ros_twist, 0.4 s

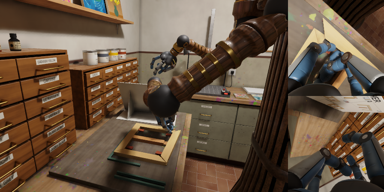R 586 -393 1206, 59 -17 -79, 76 -22 61, 6, tips 0 34 122, 35 0 179, 0 60 179, -35 0 179. L 431 -62 936, -37 1 -93, -92 14 37, 0, tips 0 -33 118, 15 0 179, 0 5 157, -20 0 179. Base. Camera 331 886 1423, 26 -92 -29, -96 -27 2

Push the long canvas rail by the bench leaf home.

right_twist: {linear: {x: -0.001, y: 0.002, z: 0.001}, angular: {x: 0.00, y: 0.00, z: 0.00}}
right_gripper: {position: 0.006}
right_thumb: {thumb_x: 0.000, thumb_y: 0.000, thumb_z: 0.000}
right_index: {index_x: 0.000, index_y: 0.000, index_z: 0.000}
right_middle: {middle_x: 0.000, middle_y: 0.000, middle_z: 0.000}
right_ring: {ring_x: 0.000, ring_y: 0.000, ring_z: 0.000}
left_twist: {linear: {x: -0.081, y: 0.113, z: -0.001}, angular: {x: -0.06, y: -1.06, z: 0.15}}
left_gripper: {position: 0.000}
left_thumb: {thumb_x: 0.000, thumb_y: 0.001, thumb_z: -0.004}
left_index: {index_x: 0.000, index_y: 0.000, index_z: 0.000}
left_middle: {middle_x: 0.000, middle_y: 0.000, middle_z: 0.000}
left_ring: {ring_x: 0.000, ring_y: 0.000, ring_z: 0.000}
cmd_vel: {linear: {x: 0.000, y: 0.000}, angular: {z: 0.000}}
